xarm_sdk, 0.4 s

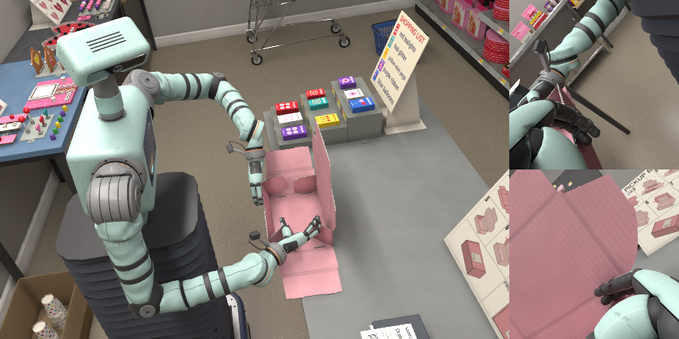R 461 -102 878, 29 95 -5, 95 -29 9, 81, tips 14 -11 102, 18 90 104, 3 90 105. L 354 49 863, 0 0 -100, 3 100 0, 54, tips 13 -6 104, 18 -72 105, 4 -73 105. Base. Camera 349 -1020 1832, 1 78 -63, 99 -11 -12
right.set_servo_cartesian([460.9, -102.4, 878.1, 121.6, -84.2, 131.5])
right.set_gripper_position(850)
right.move_thumb(13.8, -11.1, 102.4)
right.move_index(17.7, 89.6, 104.0)
right.move_middle(3.4, 90.0, 105.5)
left.set_servo_cartesian([354.0, 48.7, 862.9, -179.8, 0.0, 178.2])
left.set_gripper_position(570)
left.move_thumb(12.8, -6.0, 104.2)
left.move_index(17.8, -72.4, 105.5)
left.move_middle(3.9, -72.9, 104.8)
base.move(0.0, 0.0, 0.0)

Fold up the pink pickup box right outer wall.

right.set_servo_cartesian([461.0, -103.8, 873.1, 116.6, -83.8, 136.4])
right.move_thumb(12.3, -14.0, 100.3)
right.move_middle(-1.5, 91.0, 105.0)
left.set_servo_cartesian([371.2, 47.5, 862.6, -180.2, 0.2, 178.1])
left.set_gripper_position(571)
left.move_thumb(13.0, -5.9, 104.1)
left.move_index(17.8, -73.1, 104.8)
left.move_middle(3.1, -72.9, 105.8)
base.move(0.3, 0.1, 0.0)
